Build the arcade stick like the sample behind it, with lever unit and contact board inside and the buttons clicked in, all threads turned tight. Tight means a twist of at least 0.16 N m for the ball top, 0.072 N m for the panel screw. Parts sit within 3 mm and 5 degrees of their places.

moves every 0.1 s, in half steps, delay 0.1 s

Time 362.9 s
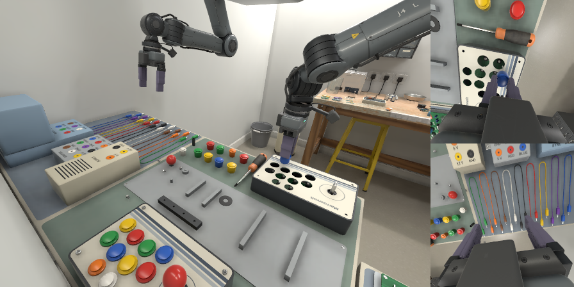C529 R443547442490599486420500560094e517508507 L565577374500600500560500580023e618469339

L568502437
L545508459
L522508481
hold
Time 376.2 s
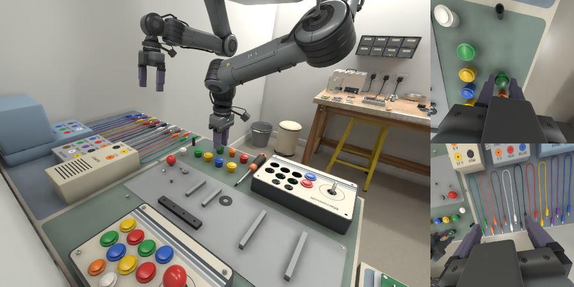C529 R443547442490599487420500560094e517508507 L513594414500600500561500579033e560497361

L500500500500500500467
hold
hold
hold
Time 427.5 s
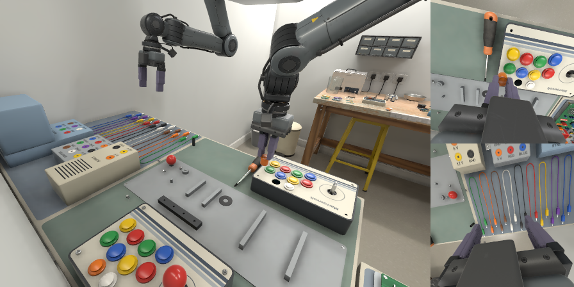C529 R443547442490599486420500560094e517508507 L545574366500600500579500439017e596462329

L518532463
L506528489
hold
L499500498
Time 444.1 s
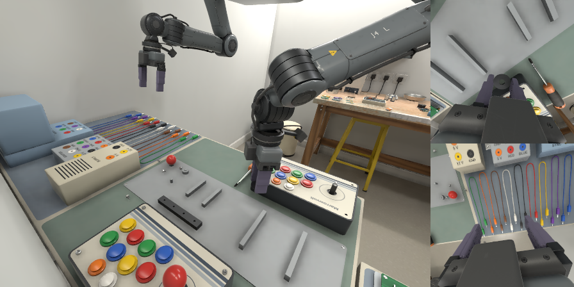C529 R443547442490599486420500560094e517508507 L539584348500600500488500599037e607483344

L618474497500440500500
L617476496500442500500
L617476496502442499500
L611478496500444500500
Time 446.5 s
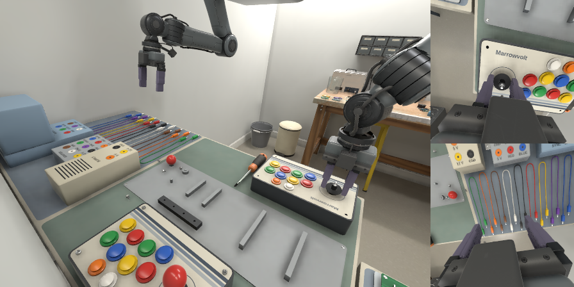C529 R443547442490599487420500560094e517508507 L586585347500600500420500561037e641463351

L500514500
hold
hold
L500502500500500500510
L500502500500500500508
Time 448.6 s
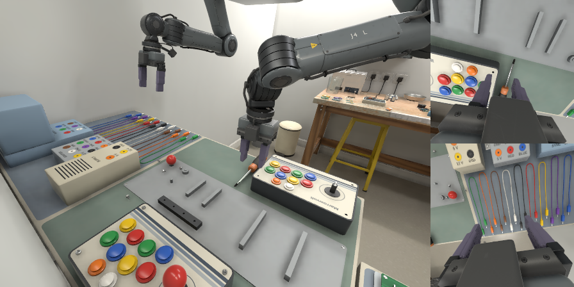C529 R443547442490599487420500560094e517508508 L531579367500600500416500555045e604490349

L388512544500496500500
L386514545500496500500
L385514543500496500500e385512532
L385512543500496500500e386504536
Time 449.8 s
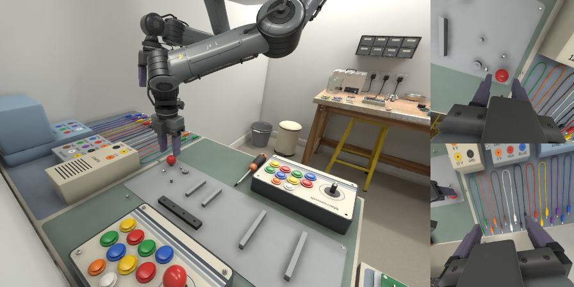C529 R443547442490599487420500560094e517508508 L470587390500600500412500548045e540494374

hold
L501500502
hold
hold
hold
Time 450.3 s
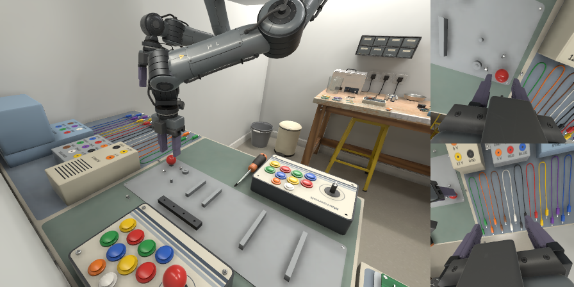C529 R443547442490599487420500560094e517508507 L470587390500600500412500548045e540494373

L500524500
L501546502
L504546503
L502536499
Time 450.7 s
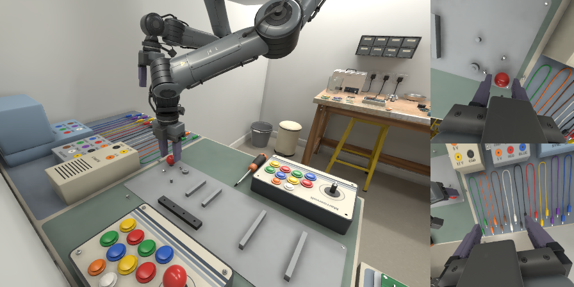C529 R443547442490599487420500560094e517508507 L470594390500600500412500548045e539495375

L499520498
hold
hold
L501500497500500500484
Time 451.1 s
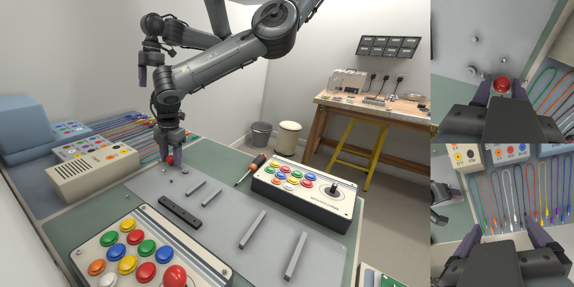C529 R443547442490599487420500560094e517508507 L470597390500600500412500548045e538495378

hold
L500500500
hold
hold
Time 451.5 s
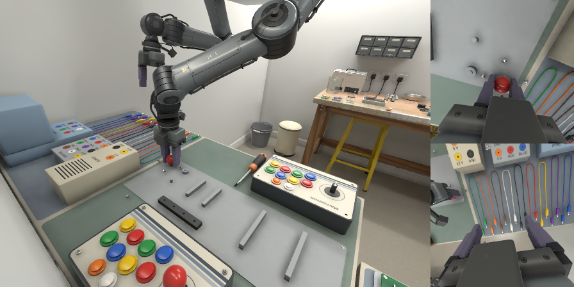C529 R443547442490599487420500560094e517508507 L470597390500600500412500548033e538495377

hold
L500500500500500500493
L500500500500500500504
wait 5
L508468498
L523440492500498500500e533502458
L562444473499496498500
L598462460501494497500
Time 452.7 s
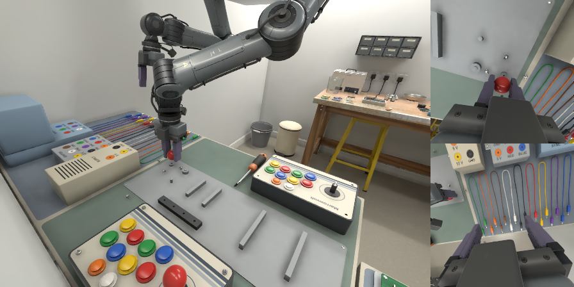C529 R443547442490599487420500560094e517508507 L472591389499600500412499548033e542496373

L620478455502494499500
L625486455500492500500e620510446
L624488453499492498500
L624490453501494497500
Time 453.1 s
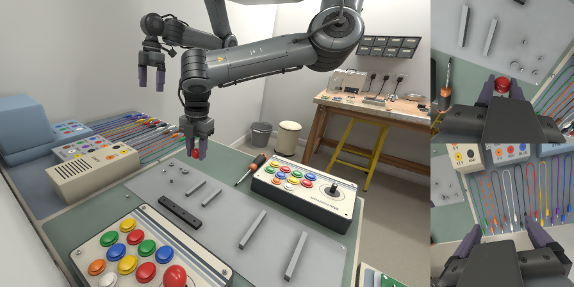C529 R443547442490599486420500560094e517508507 L496585380499600500410499543033e567499360

L625490455502494499500
L623488456500492500500
L620488455500492500500
L619488453500494500500e618450478
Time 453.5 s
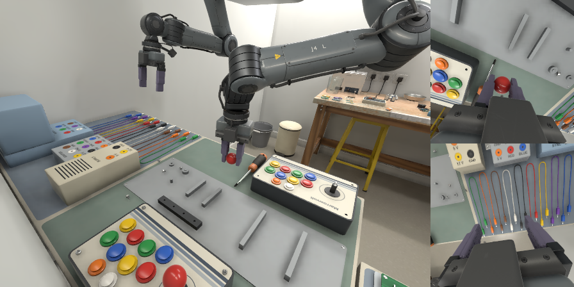C529 R443547442490599486420500560094e517508507 L523582370500600500408500538033e594496353

L619488453500494500500e615438481
L620488455500494500500e610432490
L620488455500494500500
L620488455500492500500
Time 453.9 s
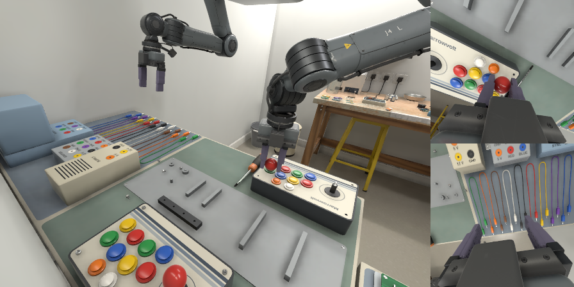C529 R443547442490599486420500560094e517508507 L550579360500600500406500534033e619483349

L620490455500492500500
L614490455500494500500
L593490463500496500500
L569492472500496500500
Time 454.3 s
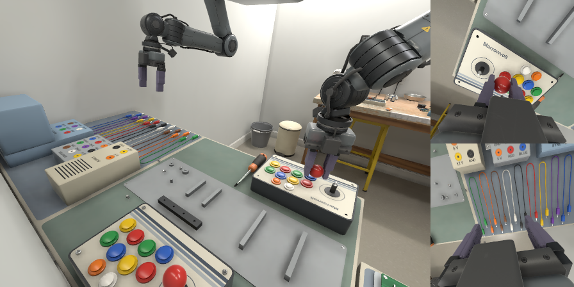C529 R443547442490599486420500560094e517508507 L576577350500600500404500529033e639465351

L538496487
hold
hold
hold
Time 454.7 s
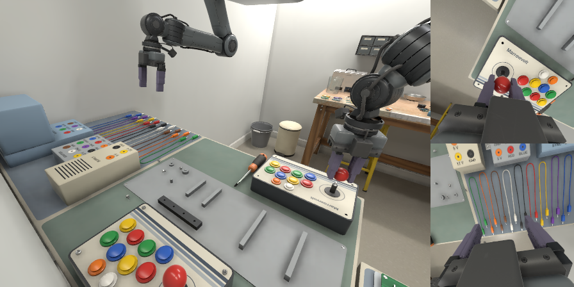C529 R443547442490599487420500560094e517508507 L586575346500600500404500527033e644457352

hold
L500506500
L500512500500500500490
L500516500
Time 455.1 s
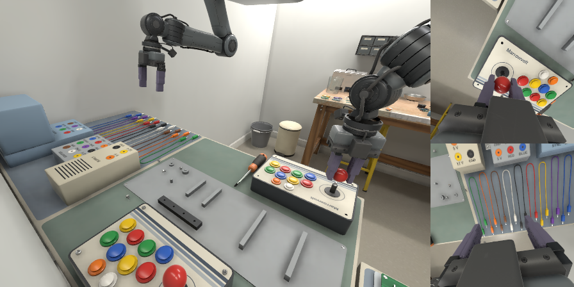C529 R443547442490599487420500560094e517508507 L586576346500600500404500527033e644458352

L500516500
L500510500
L501510502
hold
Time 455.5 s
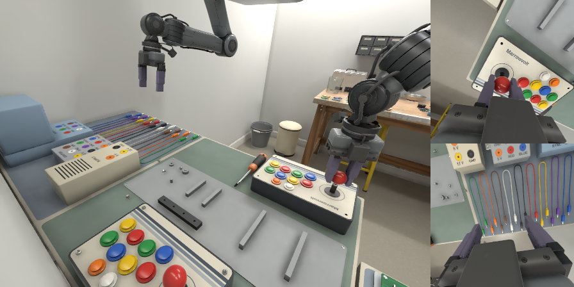C529 R443547442490599487420500560094e517508507 L586578346500600500404500527033e643459352

hold
hold
hold
L502502504
L503498505
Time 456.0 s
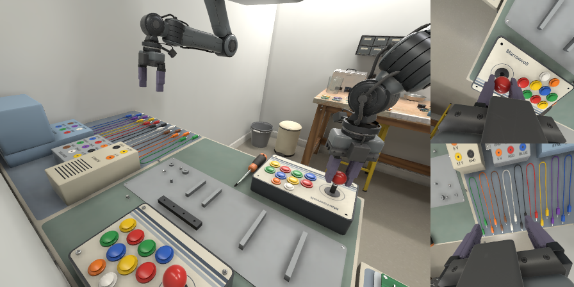C529 R443547442490599487420500560094e517508507 L585578346500600500404500527033e643460352

L502502504
L502508499
hold
hold
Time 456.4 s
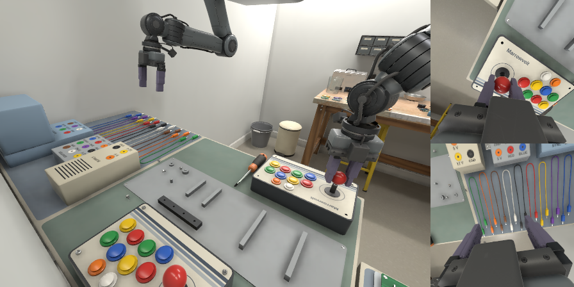C529 R443547442490599487420500560094e517508507 L586579347500600500404500527033e643460352

L500502500
hold
L500502500500508500500
L500502500500546500500
L500502500500590500500
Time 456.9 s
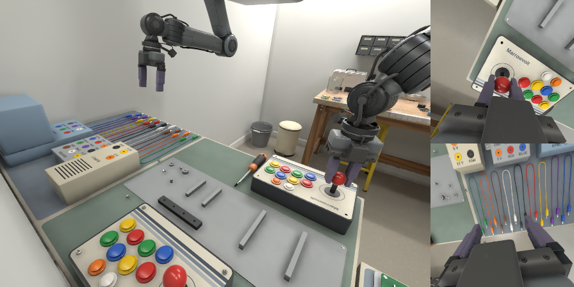C529 R443547442490599487420500560094e517508507 L586579347500600500404500530033e643460352

L500500500500610500500
L499500498500614500500
L499500498500614500500
L500500500500612500500e494494492
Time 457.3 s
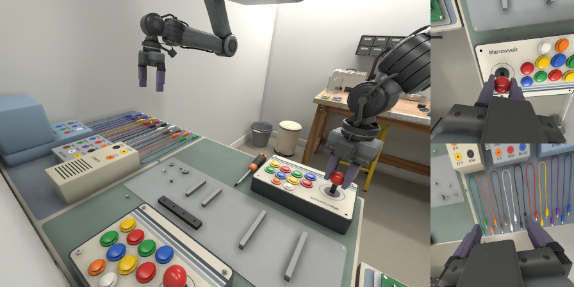C529 R443547442490599487420500560094e517508507 L586579347500600500451500587033e643459351

L500502500500612500500
L500502500500612500500
L500500500500612500500
L500500500500614500500
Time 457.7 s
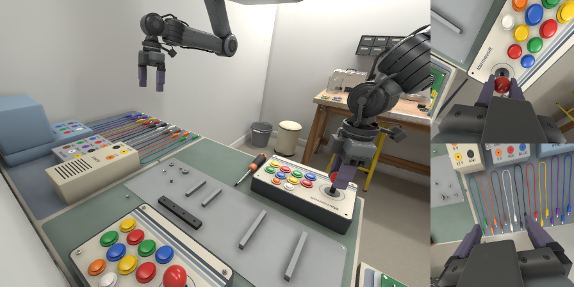C529 R443547442490599487420500560094e517508507 L586579346500600500533500594033e642458350

L500500500500614500500
L500500500500612500500
L500500500500612500500
L501502502500612500500
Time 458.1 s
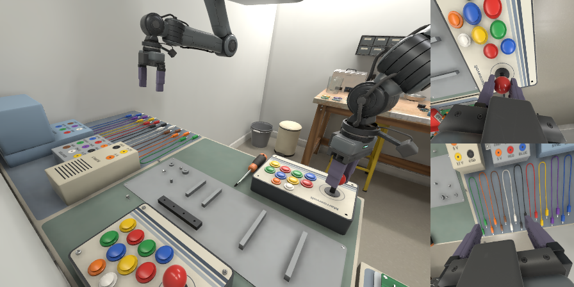C529 R443547442490599487420500560094e517508507 L586579346500600500593500537033e641458349

L501500502500612500500
L501500502500614500500
L500502500500614500500e494494492
L500502500500612500500
